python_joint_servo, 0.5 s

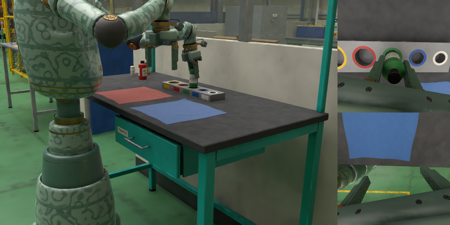R joints 59 53 -53 123 127 -136 68, 385 -248 1059, 1 0 -100, 70 -71 1, 110. L joints 53 14 -42 73 73 -121 93, 571 164 952, 17 6 -98, 31 -95 0, 39. Torso joints 413. Base. Camera 297 -1559 1242, 8 96 -26, 100 -9 0
right.servo_j([1.022, 0.922, -0.919, 2.146, 2.220, -2.382, 1.180])
right.gripper.move(0.110)
left.servo_j([0.920, 0.244, -0.731, 1.275, 1.279, -2.118, 1.616])
left.gripper.move(0.039)
torso.move(0.413)
base.move(0.000, 0.000, 0.000)

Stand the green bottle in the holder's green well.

left.servo_j([0.912, 0.242, -0.736, 1.260, 1.255, -2.085, 1.595])
left.gripper.move(0.035)
